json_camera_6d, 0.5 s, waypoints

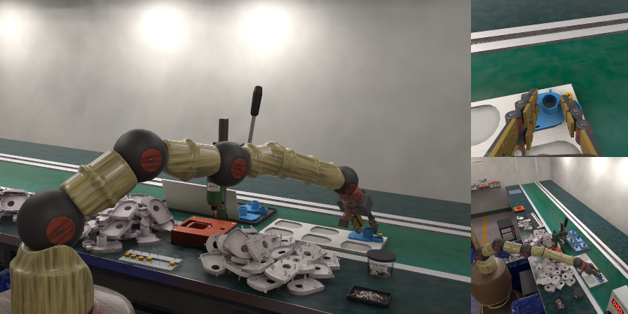R 421 223 1729, 41 57 72, 81 14 -57, 37. Base. Camera 596, 3 -98 -20
{"arm": {"position": [0.421, 0.223, 1.729], "rotation": [0.420, -0.813, 0.403, 0.811, 0.136, -0.570], "gripper": 0.037}, "base": [0.000, 0.000, 0.000]}

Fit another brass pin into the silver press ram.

{"arm": {"position": [0.291, 0.132, 1.659], "rotation": [0.844, -0.521, 0.129, 0.432, 0.516, -0.740], "gripper": 0.012}, "base": [0.000, 0.000, 0.000]}
